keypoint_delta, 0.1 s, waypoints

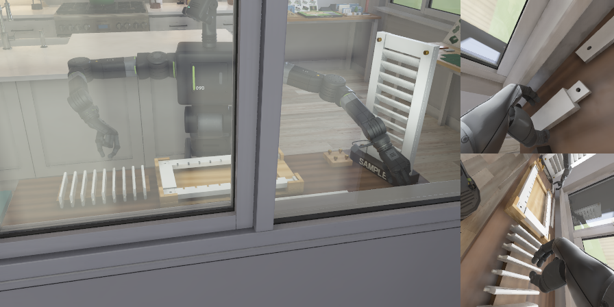R -453 746 1478, -4 91 -42, 99 0 -10, 14, tips 15 33 123, 23 62 125, 6 62 124, -10 40 65, -21 39 58. L 623 822 1408, 34 94 4, -31 7 95, 61, tips 15 -9 124, 24 -85 125, 6 -85 125, -10 -40 66, -21 -39 59. Base. Camera 1653, 1 45 89, 100 -1 0

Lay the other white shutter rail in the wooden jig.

R500500499495500502505500502t499495501i501503501m500504501r500500502l500500501 L509503493493498512488507501t500500500i501500500m500500500r500500500l500500500 B500500500
